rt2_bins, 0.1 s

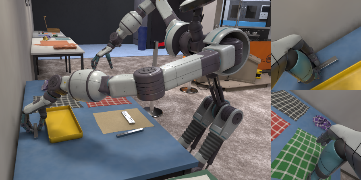R 464 -690 990, 0 0 -100, 100 0 0, 119, tips 21 -14 152, 30 130 154, 6 130 155. L 973 -24 872, 5 -1 -100, -100 -1 -5, 11, tips 22 -41 153, 30 -72 155, 5 -73 155. Base. Camera 916 1081 1433, -37 -87 -33, -93 37 4

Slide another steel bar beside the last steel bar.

0 128 128 128 128 128 128 0 128 128 128 128 128 128 128 128 128 128 139 128 128 128 128 255 128 128 128 128 128 128 128 128 128 128 128 128
